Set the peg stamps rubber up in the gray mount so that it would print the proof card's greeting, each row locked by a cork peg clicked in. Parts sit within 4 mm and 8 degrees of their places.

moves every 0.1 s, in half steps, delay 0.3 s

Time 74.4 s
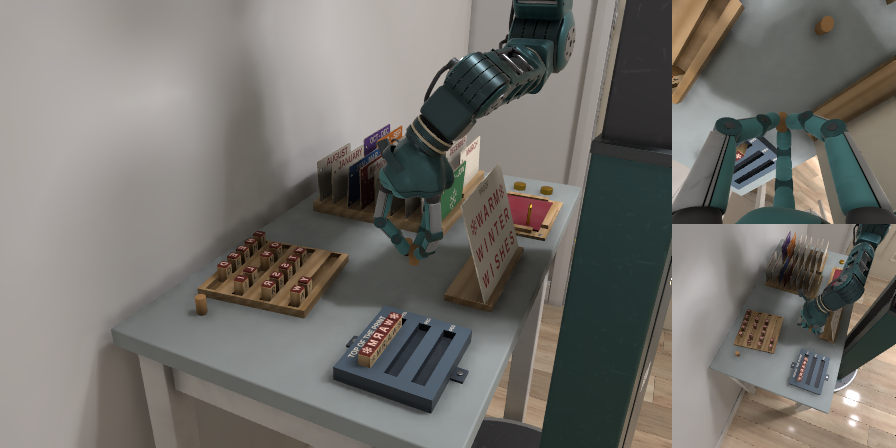C525 R527596439503600504599498490009t500485651i510506651m489507651e581533491

R481510443494490502500
R489510466496494501500
R494506484m521487485
Rm521487485
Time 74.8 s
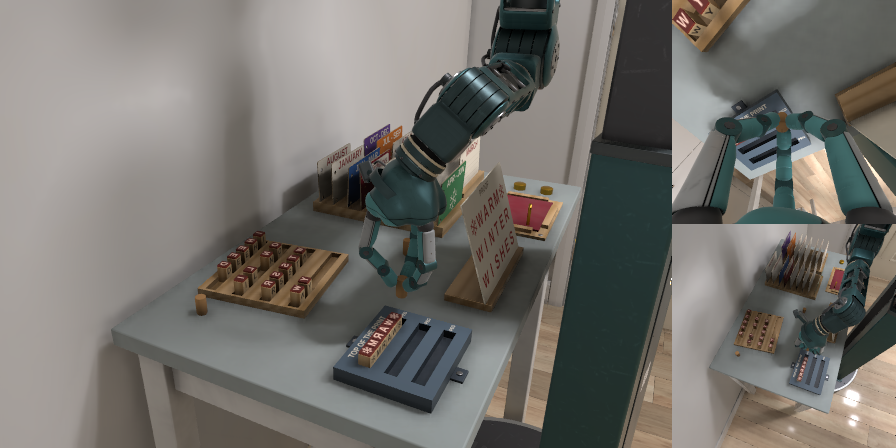C525 R521598420500600501600500500009t500485651i510506651m489507651e571537478

Rm521487485
Rm521487485
R501502502
R502510503m521487485
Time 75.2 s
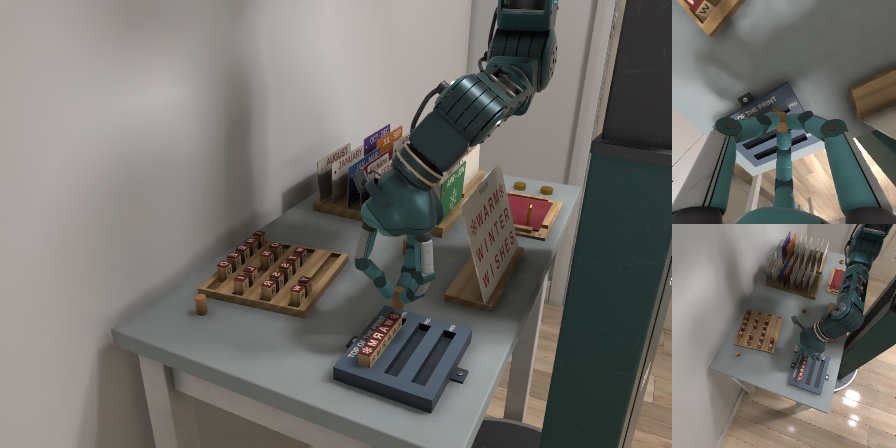C525 R520599417500600500600500502009t500485651i510506651m489507651e569537475

R504520502m521486485
R503520501m521486485
R500516500i483490489m521486485
R499512498m521486485
R499510498m521486485
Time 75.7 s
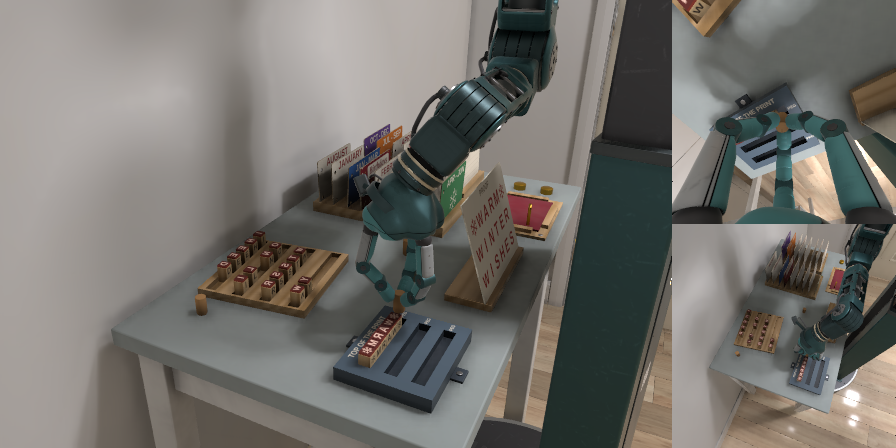C525 R521601417500600500600500502009t500485651i510506651m489507651e569537476

R499508498m521486485
R499508498m521486485
R500510500m521486485
R501512502t500518490i481489488m522485484
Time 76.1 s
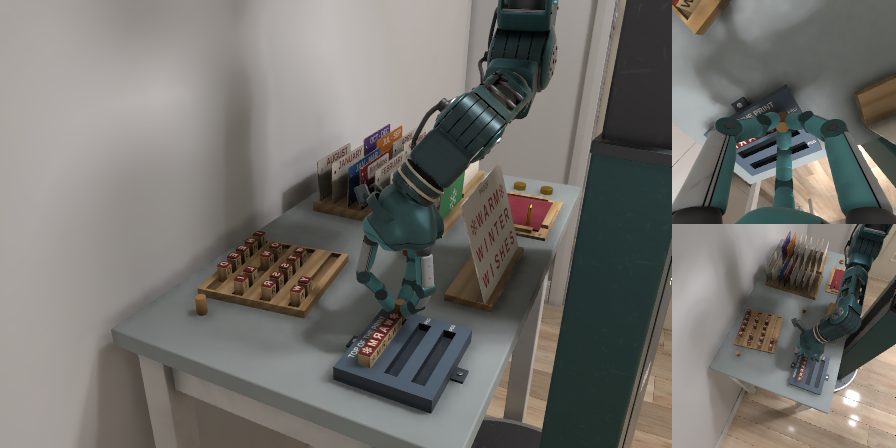C525 R521604417500600500600500502009t500485651i510506651m489507651e569537475

R501514502t500520488i478487485m525484481
R501516502t500522487i476486482m527482478
Rt500523486i475485481m529482477
Rm528482477
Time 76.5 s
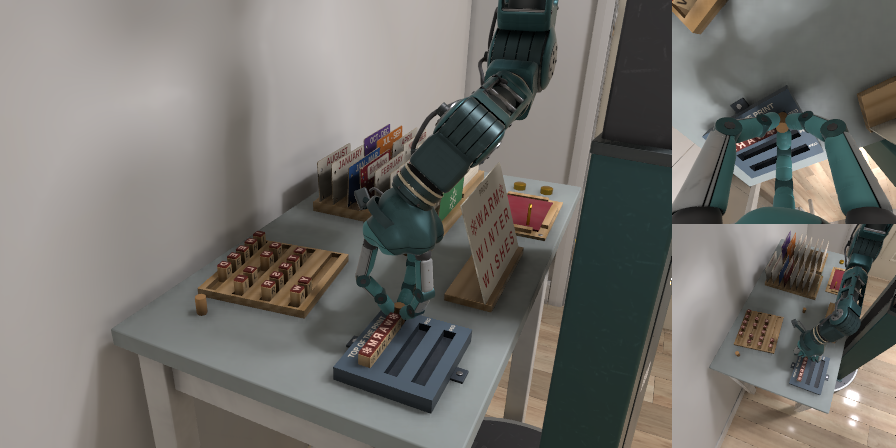C525 R521605417500600500600500502009t500486651i510506650m489507651e569537475

Rm528482477
Rm528482476
Rm528482476
R501506502m528482477
R501502502t500518490i480489487m522485484
Rt500506497i493496496m508495495
Rt500499500i501500500m499500500
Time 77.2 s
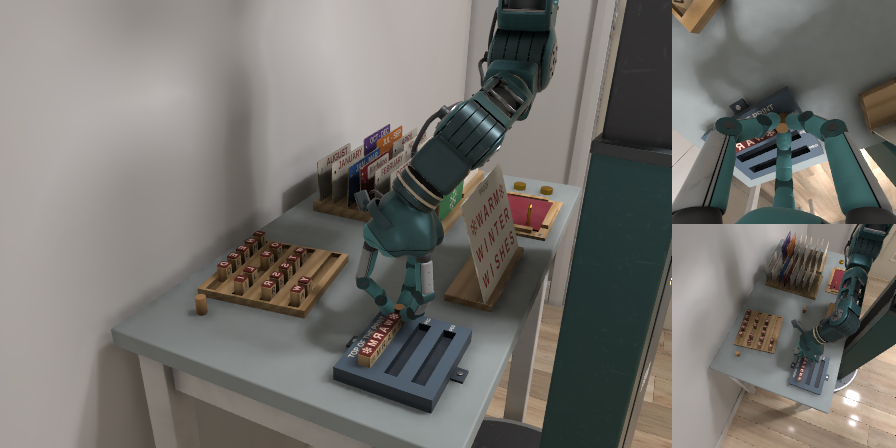C525 R521606417500600499600500502009t500486651i509505650m489506651e569537475

Rt500499500
R500502500t500499500i501501500m499501500
R500502500t500498500i502501500m499501500
Rt500498500i502501500m498501500
hold
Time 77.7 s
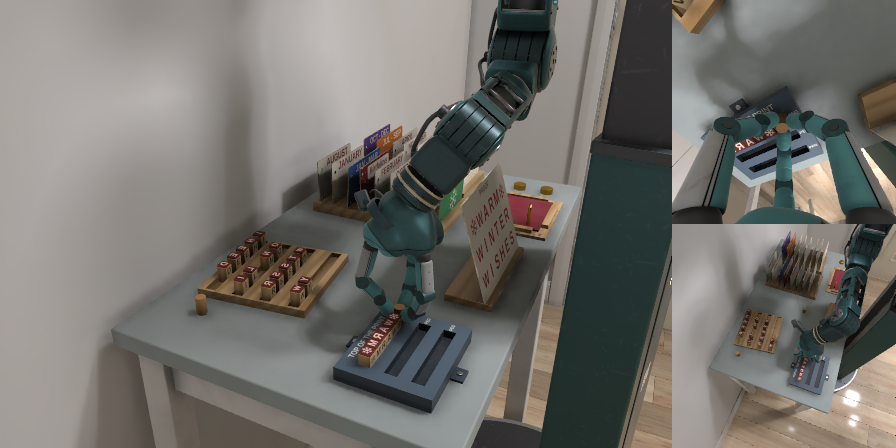C525 R521606417500600500600500502013t500484651i511506651m487508651e569537475

hold
Ri501501500
Rt500498501i505503501m497502501
R500498500t500497501
R500494500t500497501i505503501m496502501
R500488500i503502501
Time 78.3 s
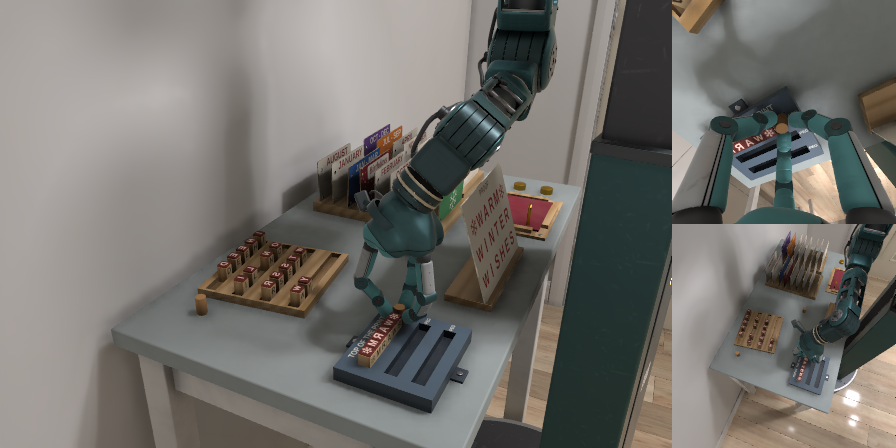C525 R521606417500600500600500502017t500482651i513508651m485509651e569537475

R500482500
R500480500t500499500
R500482500
R500490500
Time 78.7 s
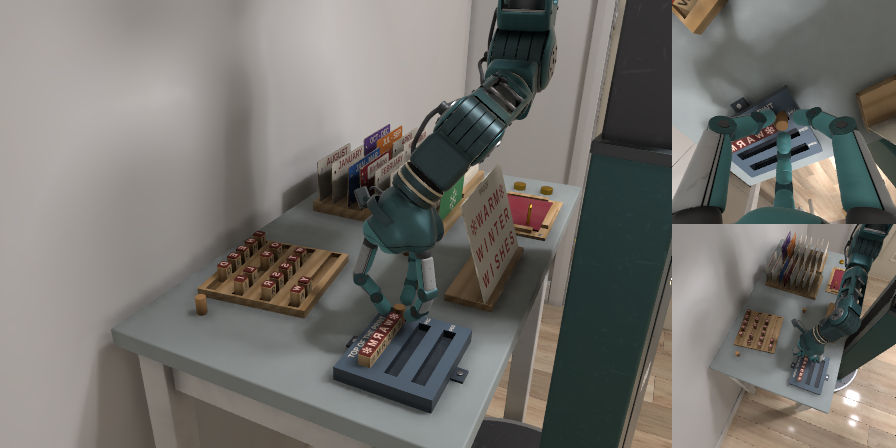C525 R521604417500600500600500502026t500479652i518511652m481511652e569537475

hold
hold
R503498498t500502500i498499500m502499500
R505496497t500504500i496498500m504498500
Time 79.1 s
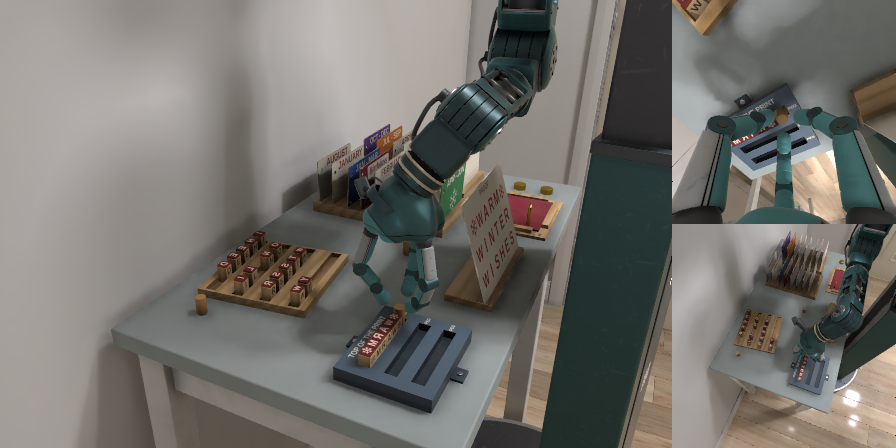C525 R521601417500600500600500502027t500478652i519511652m481511652e569537475

R507496496t500504500
R508498497t500504500i496498500m504497500
Rt500504500i496498500m504497500
Rt500504500i496498500m504497500
R500506500t500504500i496498500m505497500
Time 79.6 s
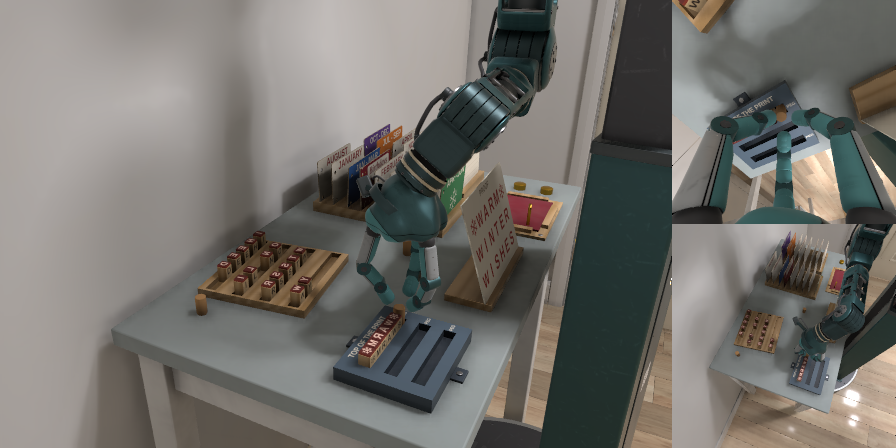C525 R522601417500600500600500502021t500481652i516509652m484509652e569537475

R500510500t500504500i496498500m505497500
R499510498t500504500i496498500m505497500
R498512501t500504500i496497500m505497500
R499512503t500504501i495497500m505497500
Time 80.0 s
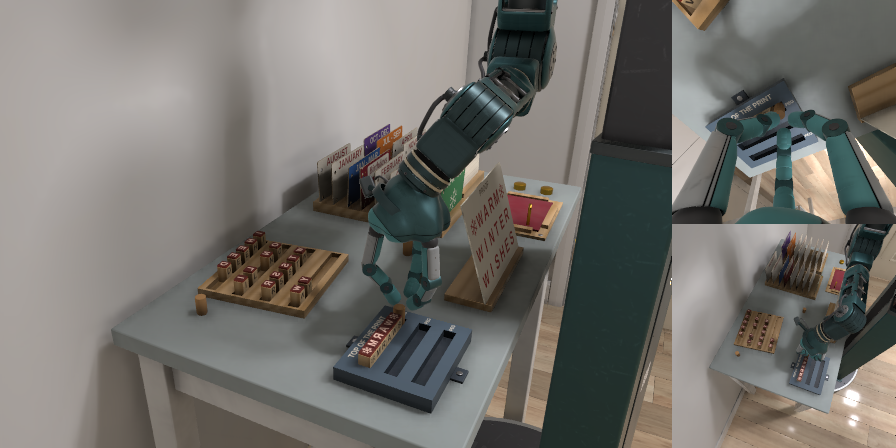C525 R522601417500600500600500502011t500486652i512507652m488507653e569537476

R501514504i495497500
R502516506t500502501
R502518506t500499500i496498497m505497497
Rt500506497i488493492m513492492
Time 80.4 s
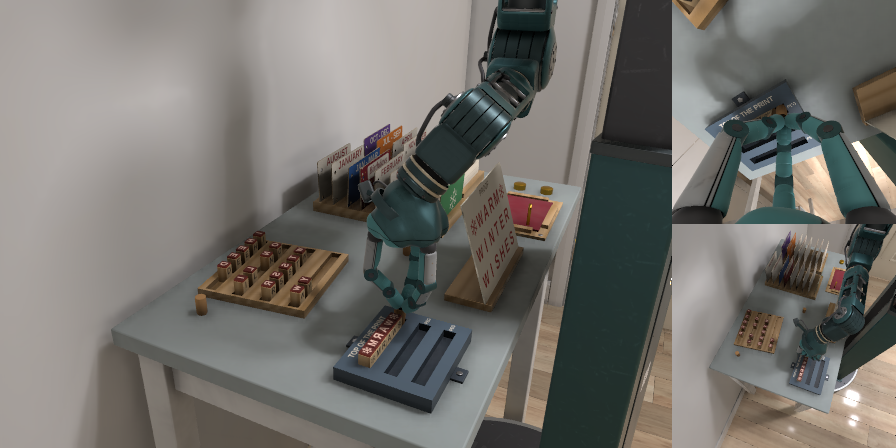C525 R522602416499600499600501502000t500492651i508505653m493504653e569537475

Rt500511494i481489487m521488486
Rt500515492i477486484m524486483
hold
hold
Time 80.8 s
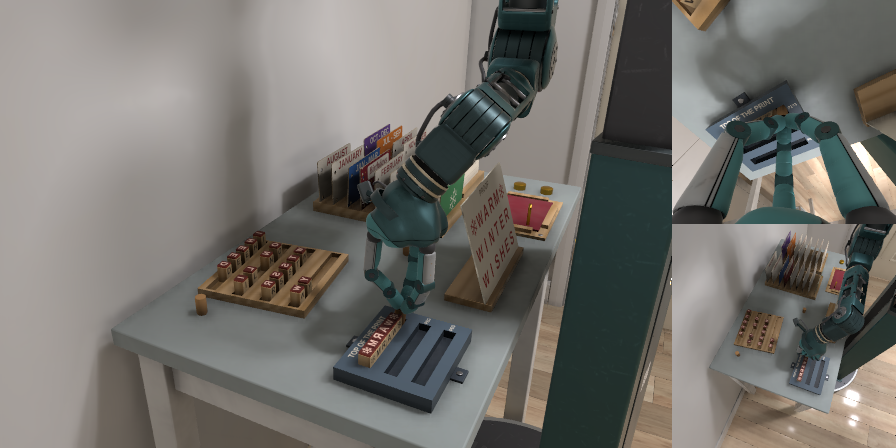C525 R521603416499600499600501502000t500494651i508505653m493504654e569537475

R501518504
R502520506
R500522507
R500518507
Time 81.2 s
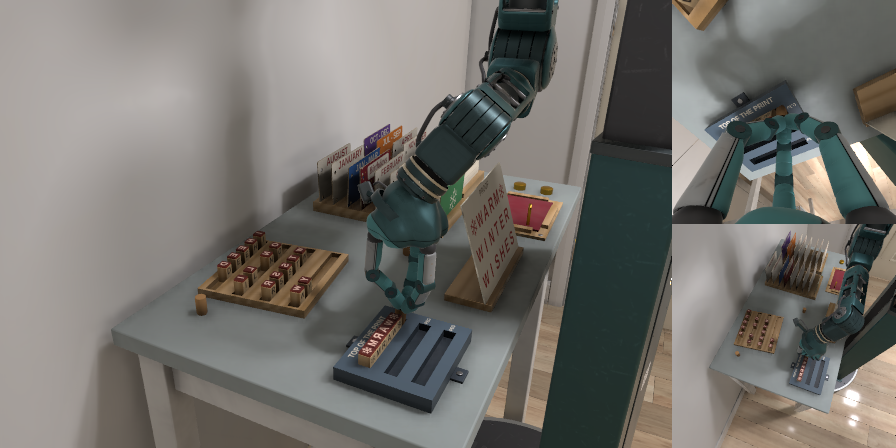C525 R522603416499600499600501502000t500495651i507504653m494503653e569537475

hold
hold
R502508503t500510495i482489488m519489487
R503496501t500509496i484491490m517490489
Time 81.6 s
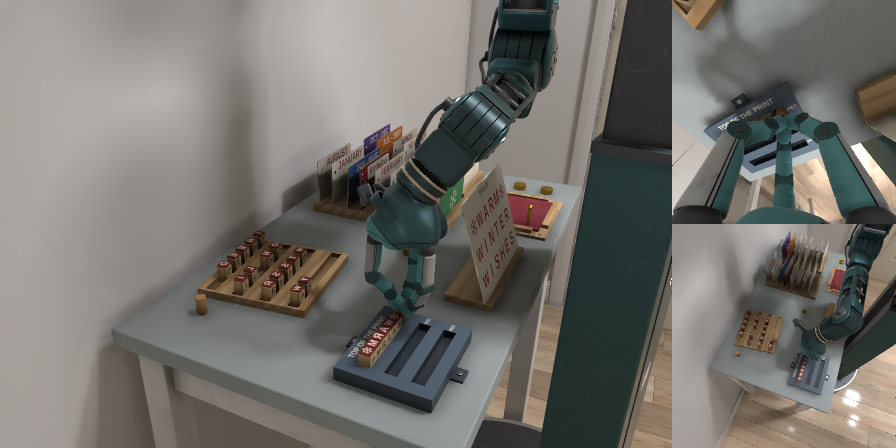C525 R521604417499600499600501502000t500495651i507504653m494503653e569537475

R503486501t500503498i490494493m510494493
R498476501t500494500i502501497m498501497
R482478509496510498500t500487501i510506499m489506499
R457486519489526495500t500487501i511506500m489507499
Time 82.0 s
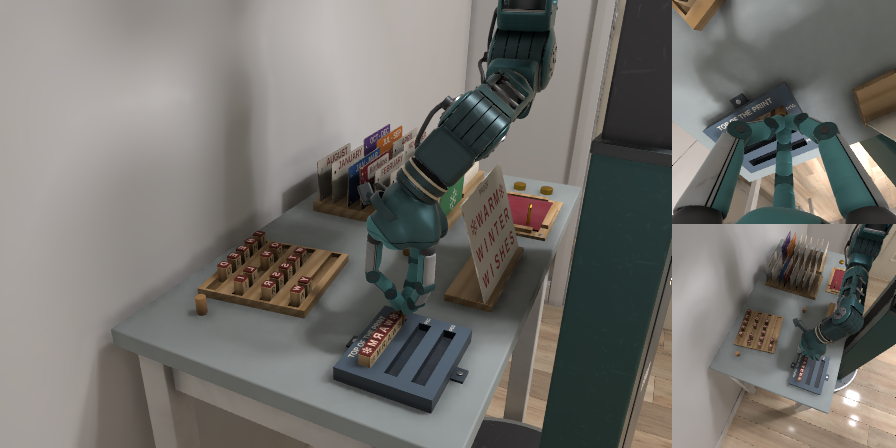C525 R522603417500600500600500502000t500494652i506504653m494503653e569537475

R418490533481544493500
R387494544474560491500m495503501
R376500552471568493500
R378504552470570498500
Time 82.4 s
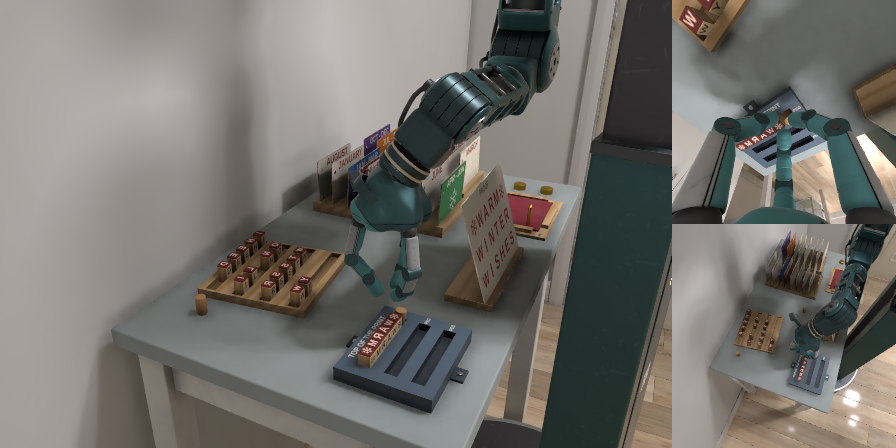C525 R515599419502600494599497489018t500482652i515509652m485508652e569537475

R388508548472566504500
R401510542476558507500
R429512530483542507500
R456512520491526504500
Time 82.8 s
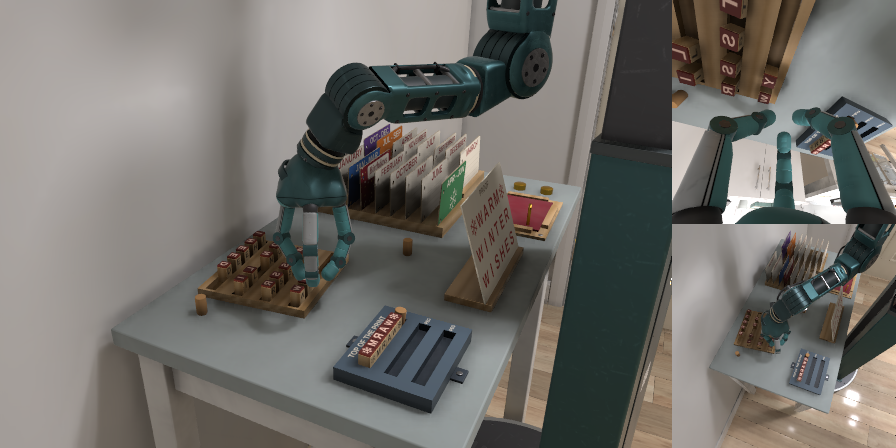C525 R492599428500596474585486449024t500480652i518510653m482510653e564537468

R479508509497512502500
hold
hold
hold
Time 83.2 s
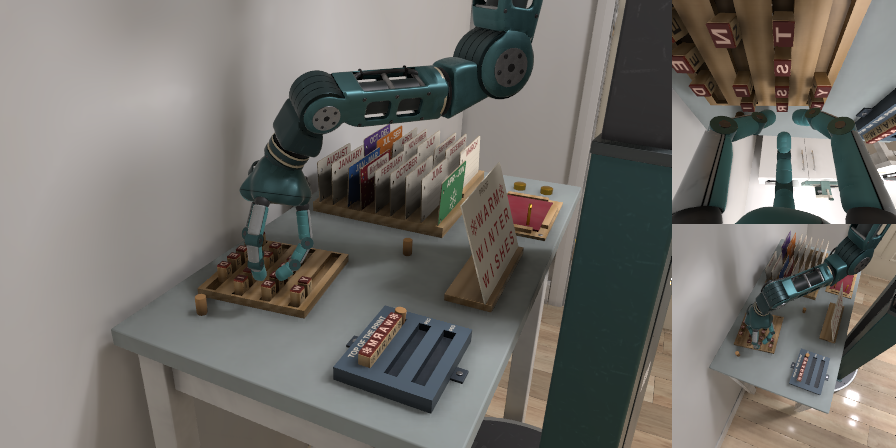C525 R475601435486592462565479426025t500480652i518510653m482510653e556536466

hold
R500512500500502500500
R500522500
R503520501
